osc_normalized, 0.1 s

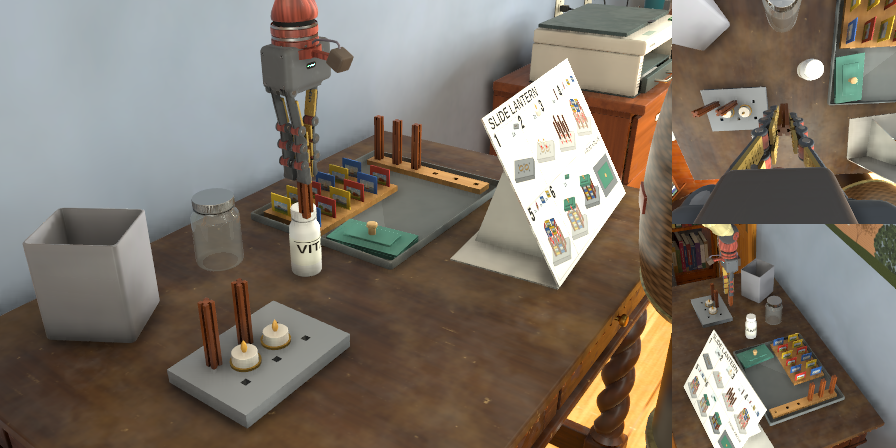R 682 132 236, -1 0 -100, -38 -92 1, 15. Base. Camera 350 1041 629, 27 -85 -45, -96 -28 -3

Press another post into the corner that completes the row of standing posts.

[0.029, 0.137, -0.031, 0.000, 0.000, 0.000, 1.00, 0.000, 0.000, 0.000]
